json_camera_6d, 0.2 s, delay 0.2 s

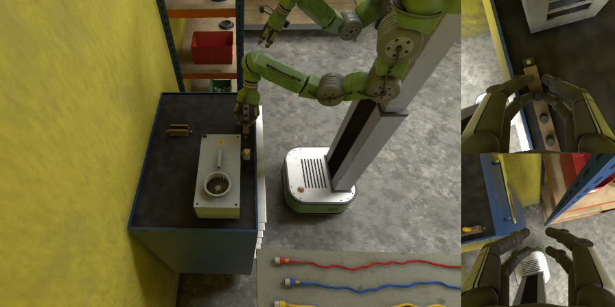R 156 -519 1232, -36 43 83, 23 -82 53, 24, tips 18 -20 147, 18 20 147, -18 20 146, -18 -20 147. L 63 -137 1155, -10 83 54, -94 -25 21, 10, tips 18 12 146, 18 -13 145, -18 -15 146, -18 15 147. Base. Camera 926, -3 -55 -83
{"right": {"position": [0.156, -0.519, 1.232], "rotation": [-0.904, -0.377, -0.200, 0.226, -0.819, 0.527], "gripper": 0.024, "thumb": [0.018, -0.020, 0.147], "index": [0.018, 0.020, 0.147], "middle": [-0.018, 0.020, 0.146], "ring": [-0.018, -0.020, 0.147]}, "left": {"position": [0.063, -0.137, 1.155], "rotation": [-0.314, 0.488, -0.814, -0.944, -0.255, 0.211], "gripper": 0.010, "thumb": [0.018, 0.012, 0.146], "index": [0.018, -0.013, 0.145], "middle": [-0.018, -0.015, 0.146], "ring": [-0.018, 0.015, 0.147]}, "base": [0.000, 0.000, 0.000]}

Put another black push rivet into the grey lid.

{"right": {"position": [0.156, -0.519, 1.232], "rotation": [-0.904, -0.378, -0.200, 0.226, -0.819, 0.527], "gripper": 0.023, "thumb": [0.018, -0.020, 0.147], "index": [0.018, 0.020, 0.147], "middle": [-0.018, 0.020, 0.147], "ring": [-0.018, -0.020, 0.147]}, "left": {"position": [0.060, -0.148, 1.129], "rotation": [-0.337, 0.482, -0.809, -0.935, -0.275, 0.225], "gripper": 0.011, "thumb": [0.018, 0.013, 0.147], "index": [0.018, -0.013, 0.147], "middle": [-0.018, -0.013, 0.147], "ring": [-0.018, 0.013, 0.147]}, "base": [0.000, 0.000, 0.000]}
